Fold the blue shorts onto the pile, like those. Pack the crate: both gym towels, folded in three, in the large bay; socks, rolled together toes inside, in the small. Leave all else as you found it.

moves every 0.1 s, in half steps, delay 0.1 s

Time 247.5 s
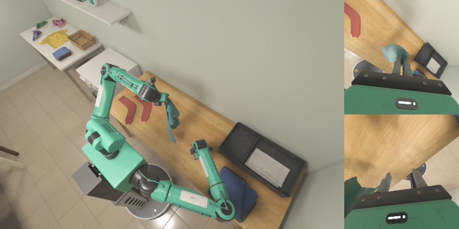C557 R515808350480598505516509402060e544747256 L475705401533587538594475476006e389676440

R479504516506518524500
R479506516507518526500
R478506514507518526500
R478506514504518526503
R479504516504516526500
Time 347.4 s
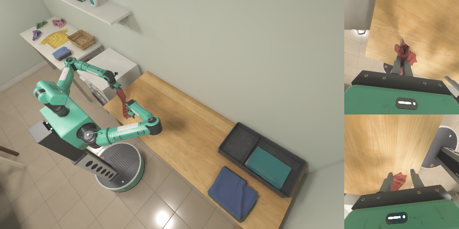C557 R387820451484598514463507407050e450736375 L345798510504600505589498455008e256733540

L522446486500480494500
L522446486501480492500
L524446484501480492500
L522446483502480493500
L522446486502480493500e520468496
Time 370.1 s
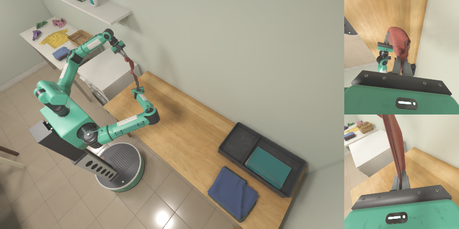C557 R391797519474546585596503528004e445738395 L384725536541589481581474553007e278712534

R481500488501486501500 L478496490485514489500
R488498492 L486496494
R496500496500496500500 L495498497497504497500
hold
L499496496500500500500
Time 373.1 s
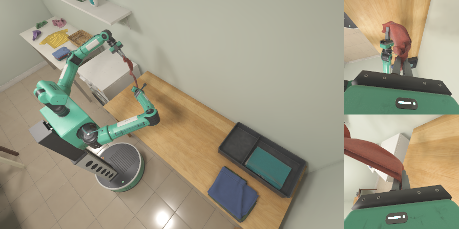C557 R388797517464547580572569492004e445739393 L381726537547584471581473552007e272718537

R499500496487514528500
R497500497487514528500 L499498499500498500500
R497500497487516528500 L500500497
R497498497487516528500 L500500497499498499500
R496500496487514528500
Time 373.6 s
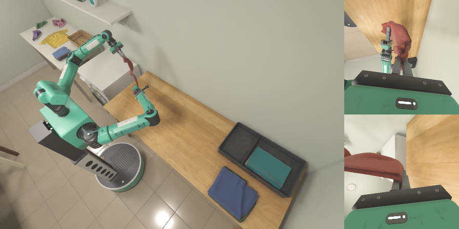C557 R388797517463548580550582474004e445740393 L381727537547584471580473553007e272719537

R496500496487514528500 L500498497501498499500
R496500496487516528500
R496502496487516528500 L499498496500498500500
R496502496487516528500e497498508 L500500494
R497500497487514528500e497498508 L500500494500498500500
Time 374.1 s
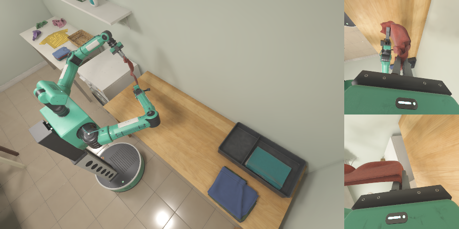C557 R388797517462548579523588458004e446743392 L382728536548583472579473555007e271719537

R496500496486514529500 L500500494
R496502496487516528500 L500500494501498499500
R496500496488516529500 L502498493
R496500496488514529500 L502498493501498501500
R497500497487514528500 L503498492501498501500
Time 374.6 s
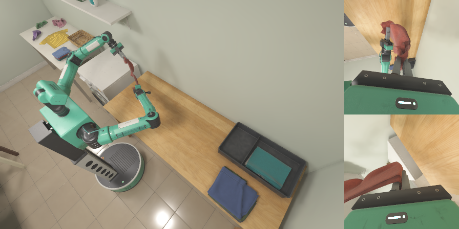C557 R388797517460547579493584447004e446745391 L382729536548584474578473556007e271719537

R497502497487516530500e500506500 L505500490503498500500
R496502496487516530500 L503500489503498500500
R496500496488514529500 L503498489503498500500
R496500496488514529500 L502498490503498500500
R496500496488514529500 L502500490501498501500
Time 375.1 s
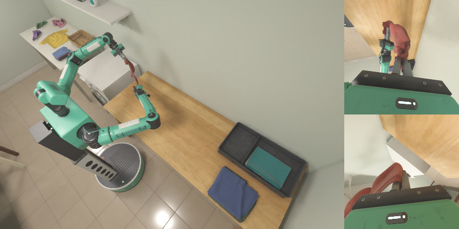C557 R388797517458544579463571440004e446747391 L384730533547585477578472557007e272718537

R497500497489514526500 L503500489501498501500
R497500497492508518500
hold
hold
hold
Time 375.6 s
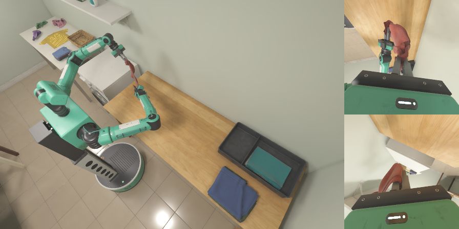C557 R388797517457543579448560439004e446749390 L385730532547586478577473557007e273718536

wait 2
R496500496495508512500 L500498494503500500500
R496500496489512523500 L503500492
R496500496487514528500 L505500490503498500500
R497500497487514530500 L505500490
R497500497487514530500 L505500490
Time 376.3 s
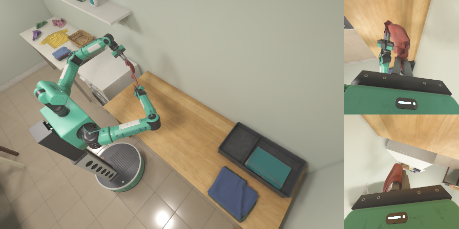C557 R388797517457542580436548440004e446749390 L386731531546586480577472557007e274718536

R496502496486514529500 L503502492501500501500
R496500496486512529500 L503502492503498500500
R495498497487512528500 L503500492503498500500
R497500497486514529500 L502500493
R496500498486514529500 L502500493
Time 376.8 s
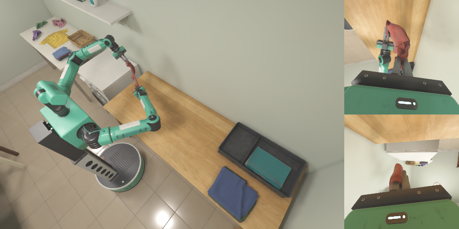C557 R388797517455540580419520445004e446751389 L387733529545587482577472557007e275717536

R495500497486512529500 L502502493501498501500
R495500497486512529500 L502502493
R497500497486512529500 L502500493503498500500
R497500497486512529500 L501500492
R496500496486512529500 L501500492e504494499
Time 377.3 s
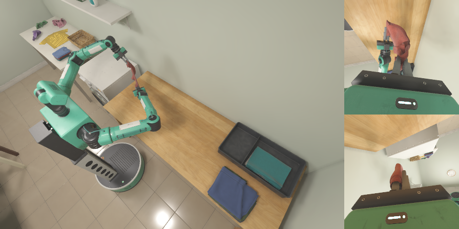C557 R388797517454538580412490454004e446752389 L388734528545588484576472558007e276717536

R497498497486514529500 L500502494
R497500497486514529500 L500502494503500500500
R496500498486512529500 L499502493
R497500497486512529500 L501502492501498501500
R497498497486512529500 L502502493
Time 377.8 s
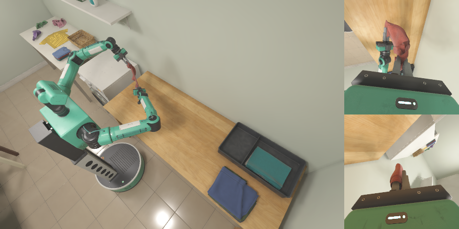C557 R388797517453537580414461468004e446752388 L389735527544589486577471558007e276716536

R497498497486510529500 L502502493
R497500497484510530500 L501502492501500499500
R497500497484512530500 L501502492503500500500
R496500498484512527500 L502502493
R496500498484512527500 L500502494
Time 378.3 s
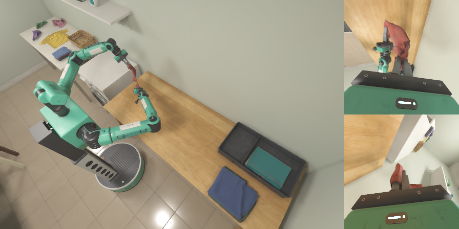C557 R388797517452535580426435484004e446754388 L390737525543589487576471558007e277716535

R497500497486512529500 L500504494501498501500
R497498497486510529500 L499502496
R497498497486510529500 L500502494
R499500499486510529500 L499502496501500499500
R496500498484510530500 L499502496503500500500
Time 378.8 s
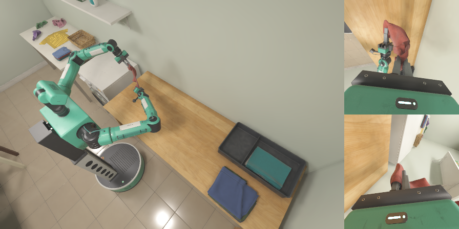C557 R388797517451533581445416501004e446754388 L390739524543590488576472558007e278716535

R496500498483510529500 L500502494
R497500497484512527500 L499502493503500500500
R497498497486512529500 L498502494
R497498497486510529500 L499500496
R497500497484510530500 L502500496501498501500
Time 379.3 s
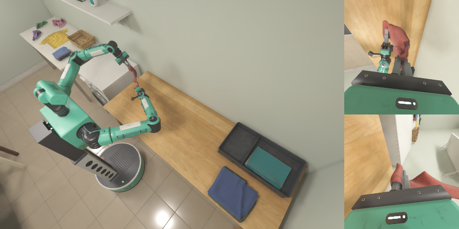C557 R388797517451532581471406519004e446755388 L391740523542590490576471558007e278716535

R499500499484510527500 L502500496
R499498499491506516500
R496498498 L497498497
hold
hold
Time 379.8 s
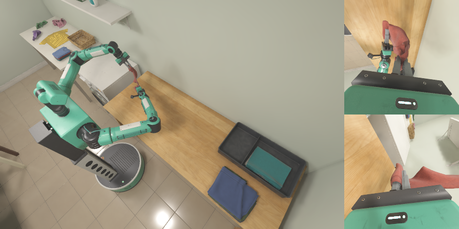C557 R388797517450531581490405530004e446755388 L391741523541591491576471558007e279716535

hold
hold
R497500497494504514500 L499498496
R497500497487508525500 L500502494503500500500
R497500497486510529500 L500504494
R497500497484510530500 L499502496
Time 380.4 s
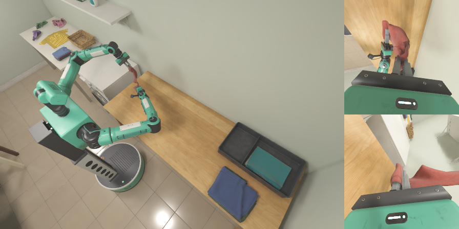C557 R388797517450530581499406534004e446755387 L391742523541591492576471558007e279716535

R497500497484510530500 L499504496501500501500
R497498500484510527500 L499504496
R499498499484510527500 L499504496503500500500
R497498497484508530500 L497506497
R497500497484508530500 L497506497
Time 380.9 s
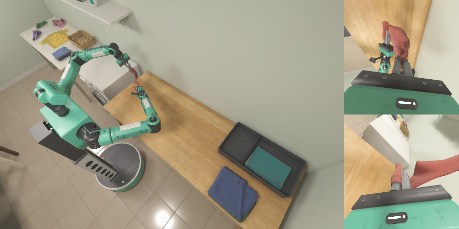C557 R388797517450529581528416547004e446756387 L392744522540591494576471557007e280717535

R499500499484510530500 L500506497501500501500
R499498499486510529500 L500504497
R499498499486510529500 L499504496503500500500
R499498499484510530500 L499508496
R496498498484510530513 L499512496
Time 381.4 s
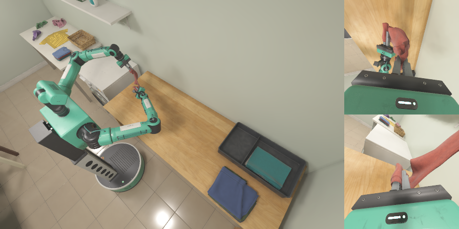C557 R388797517449526582553435554004e446757387 L392746522539592495577470557007e280717535

R499498499486508529500 L499514496501500501500
R499498499486508529500 L500514494
R499498499484508530500 L500516494503500500500
R499498499484508530500 L500516494503502500500
R499498499486510529500 L499512496
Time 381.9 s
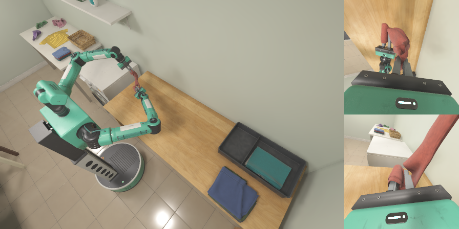C557 R388797517449524582573461557017e446758387 L392750521538592497577470556007e281719535

R499498499484510527500 L499508499501500501500
R497498497486508529500 L499508499
R499496499486508529500 L497506497503500500500e504500499
R499498499484508530500 L497506497503502500500e506494498
R499496499486508529500 L499506499e504500499
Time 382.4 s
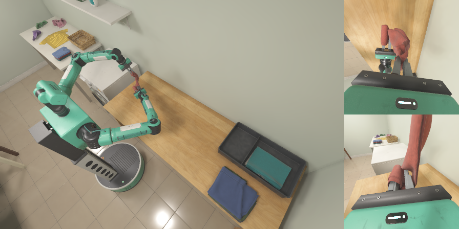C557 R388797517449522583584491553017e446759386 L393754521537593498578470555007e281720535

R497498497486508529500 L499508499501500501500
R499498499486508529500 L497508497501500501500
R499498499486508529500 L499506496503502500500
R499498499486508529500 L499508499
R499498499486506529500 L499508499501502501500
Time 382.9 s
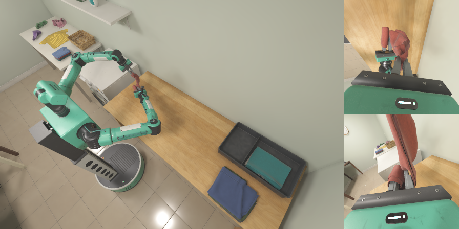C557 R388797517450520584586523546017e445760386 L393756520537593499579470554007e282720535

R499498499486506529500 L497506497
R499498499486508529500 L497506497503500500500
R499498499484508530500 L499508499503500500500
R497498497484508530500 L499508499
R499498499486508529500 L499506499501502501500
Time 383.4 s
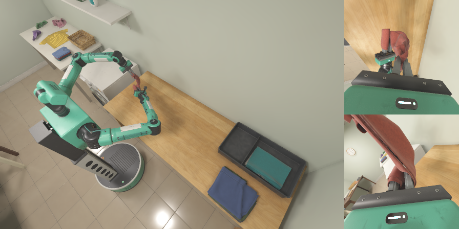C557 R388797517450518585578552534017e445761386 L393759520536593500579470553007e282720535

R499498499486506529500 L496506498
R499498499486506529500 L497506497503502500500
R497498497486508529500 L499506499
R497498497486508529500 L500506497
R499498499486506529500 L499506496501502501500
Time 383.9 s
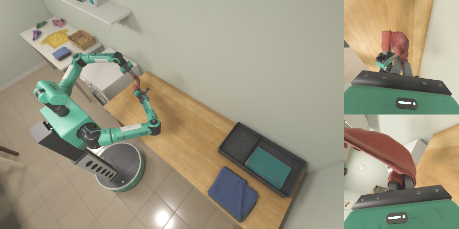C557 R388797517451517586562576520017e445762385 L393761520535594501580469551007e282721535

R499498499487506530500 L499506496
R499498499485508532500 L500506497
R499498499484508530500 L500504497503502500500
R499496499486506529500 L497504497
R497498497487506530500 L497506497
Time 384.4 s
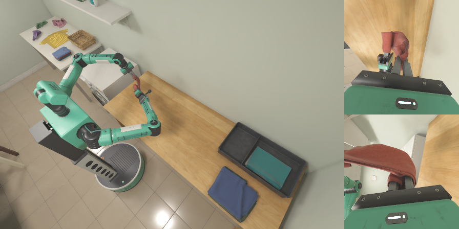C557 R388797517453515587538592504017e445763385 L393763520534594502581469550007e283722535

R499498499487506530500 L497506497501502501500
R499498499486506529500 L499506496
R499498499486506529500 L499504496
R497500497487506528500 L499504496
R497498497492504518500 L499502499503502500500
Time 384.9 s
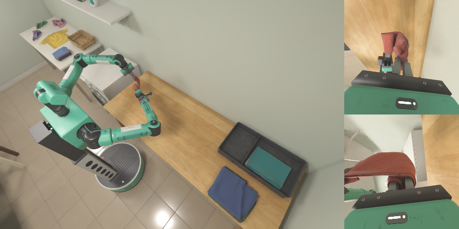C557 R388797517454514587510599490017e445763385 L393766520533594502582470548007e284723535

hold
L499498499500500500500
hold
hold
hold
L486500494501500499500
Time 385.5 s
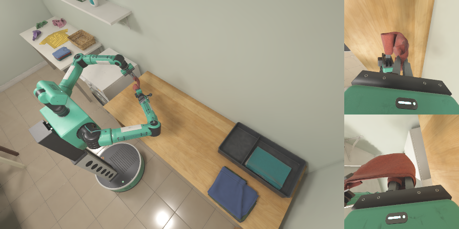C557 R388797517454514588502599486017e445763384 L393766520533594503582470548007e284723535

L475502490
L469502492500500497500
R497498500 L469502493502500496500
L471504491
L472504490500500497500
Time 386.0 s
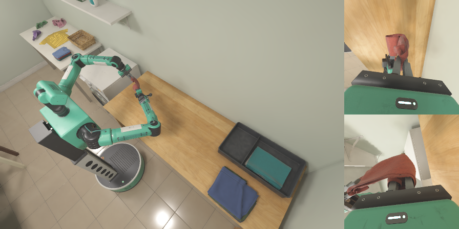C557 R388797517454514588502599486017e445763385 L387767518536593504582467547007e278724537

L474508489502500496500e477502504
L477512486502500496500
L478514485503498495500
L478516485503498495500
L478516485502500496500
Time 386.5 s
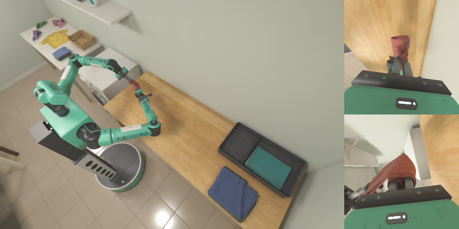C557 R388797517454514588502599486017e445763385 L381771515539592506580463547007e271725538

L478516485502500496500
L482518486503500495500
L484520488503500495500
L487522488503500495500
L487522488503498495500
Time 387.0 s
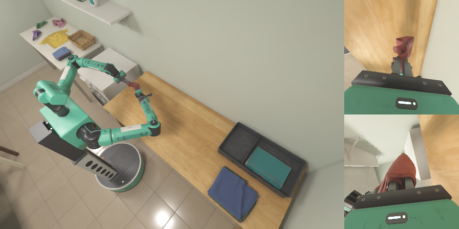C557 R388797517454514588502599486017e445763385 L376776512544589508578458547007e265728539

L487524488503498495500
L487524488503500495500e490510501
L489524488502500496500
L494522490
L496524493501500499500
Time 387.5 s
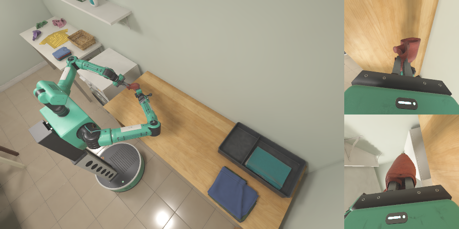C557 R388797517454514588502599486017e445763385 L373783509548587511575453546007e262731539

L498524494503500497500
L496524493502500496500
L496522493
R497498497 L496512496501500499500
hold
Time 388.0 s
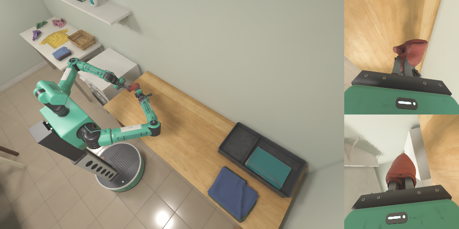C557 R388797517454514588502599486017e445763385 L373790508549586512574451546007e261736540

hold
hold
L499500499500500500503
L499500499499500501513
L501500499
L501500499500500503510
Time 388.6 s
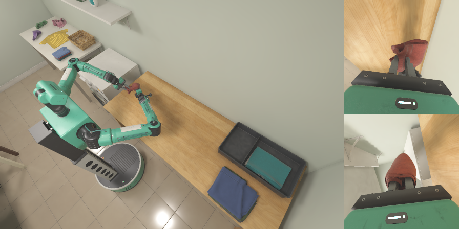C557 R388797517454514588502599486017e445763385 L373790508549586512574451546020e261736540

L500502497
L500500497499500501510
L500500497499500501500
L499498499
L493486498498500504500
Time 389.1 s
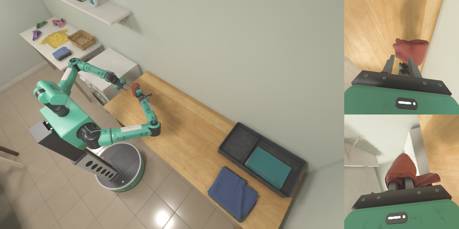C557 R388797517454514588502599486017e445763385 L373791508548587511575453546040e263736540

L486470499497502505505e496476498
L483464499497502505500
L482464497497500505500
L482464497497500505500
L485464498498502507505
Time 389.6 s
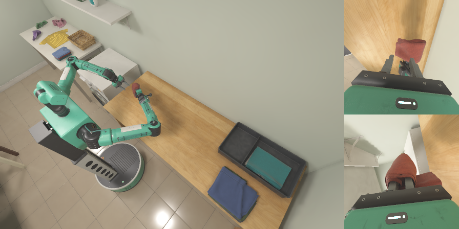C557 R388797517454514588502599486017e445764385 L370784508544590509577458547045e260731539

L483464499498502507500
L484464500495502507507
L492462512495500510500
L501460523495502512506
L505460527494502514500
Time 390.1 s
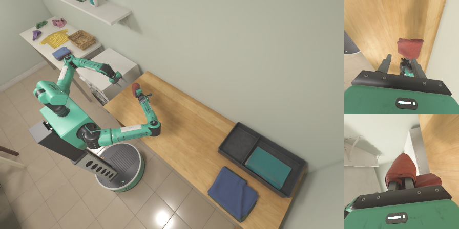C557 R388797517454514588502599486017e445764385 L366775509537593505581465548057e259727539

L507460529494502514507
L505460527492502512500e523478496
L504462526494502511500
L502476514498502507500
hold
